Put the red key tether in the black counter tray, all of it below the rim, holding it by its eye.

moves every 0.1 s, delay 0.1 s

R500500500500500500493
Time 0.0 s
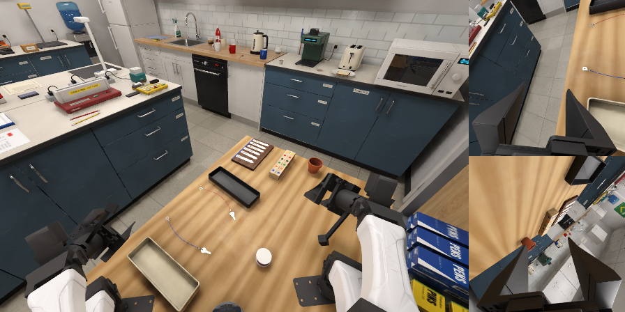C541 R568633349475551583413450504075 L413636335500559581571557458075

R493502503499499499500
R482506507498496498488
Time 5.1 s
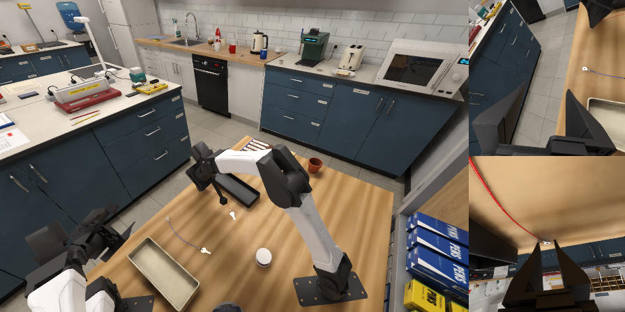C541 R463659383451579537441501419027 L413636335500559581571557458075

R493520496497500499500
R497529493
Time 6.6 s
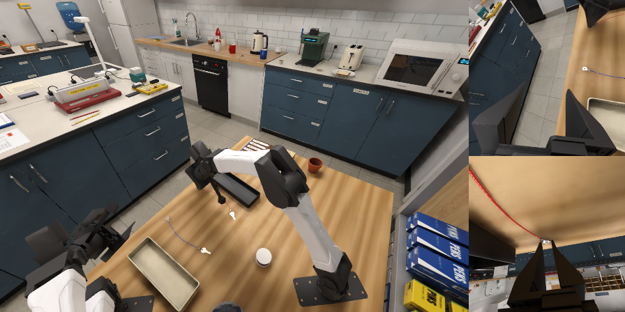C541 R461660384451579537441501419015 L413636335500559581571557458075

R500521492496500499497
hold
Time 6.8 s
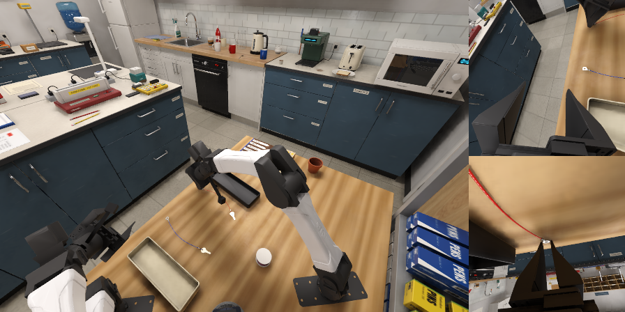C541 R461660384451579537441501419012 L413636335500559581571557458075

R500521492496500498497
hold
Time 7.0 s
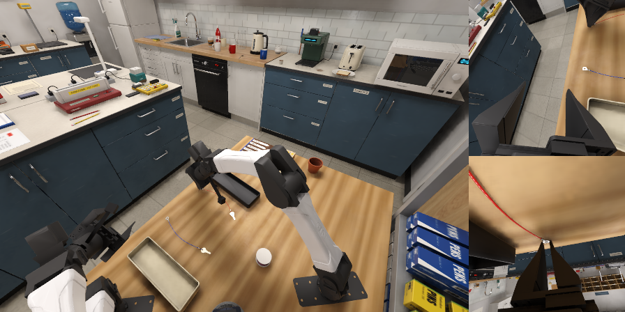C541 R461660384451579537441501419011 L413636335500559581571557458075

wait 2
R502502495498501499500
R504482499499502501496
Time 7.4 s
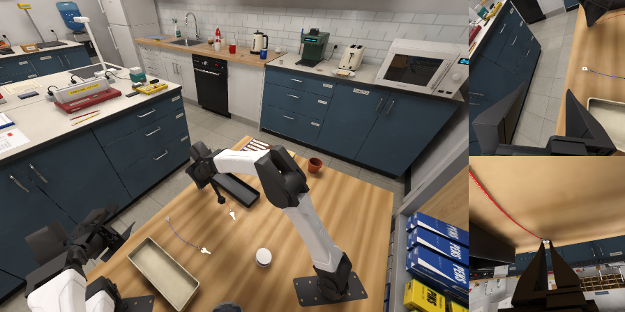C541 R461660384451579537441501419011 L413636335500559581571557458075

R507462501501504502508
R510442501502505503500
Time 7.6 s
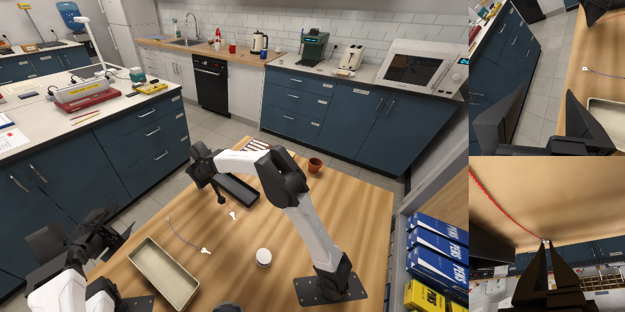C541 R461660385451579538440501420011 L413636335500559581571557458075

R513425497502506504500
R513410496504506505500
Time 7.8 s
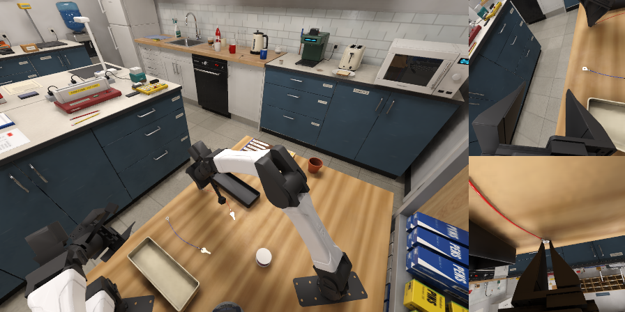C541 R464657384453580537439501421011 L413636335500559581571557458075

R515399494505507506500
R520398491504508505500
